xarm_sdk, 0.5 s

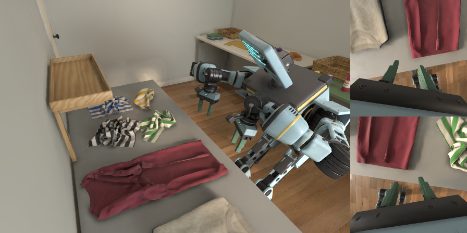R 475 -139 997, 20 5 -98, 39 -92 3, 50. L 506 170 1019, 20 -6 -98, -38 -93 -2, 50. Base. Camera 1018 666 1611, -35 -75 -56, -91 42 0
right.set_servo_cartesian([474.9, -138.9, 996.6, 178.2, -11.9, 23.1])
right.set_gripper_position(384)
left.set_servo_cartesian([506.4, 169.5, 1019.5, -179.0, -11.8, -22.4])
left.set_gripper_position(384)
base.move(0.0, 0.0, 0.0)

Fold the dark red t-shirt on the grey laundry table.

right.set_servo_cartesian([479.4, -122.8, 969.6, 177.3, -8.3, 40.8])
right.set_gripper_position(407)
left.set_servo_cartesian([501.4, 153.2, 987.8, -178.2, -8.8, -40.0])
left.set_gripper_position(407)
